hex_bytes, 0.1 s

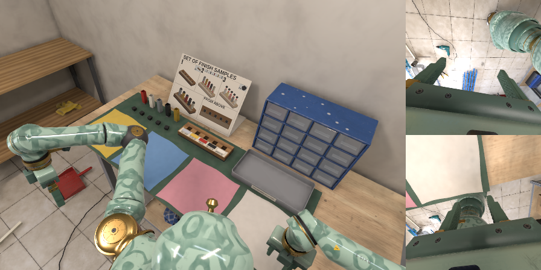R 262 741 222, -1 100 0, 79 1 -61, 55. L -451 706 402, 3 98 -20, 70 -16 -70, 110. Base. Camera 884, 3 72 69, 100 -5 0

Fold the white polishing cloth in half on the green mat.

8008008008008008007FE7C18C27CD74C7BC871000800800800
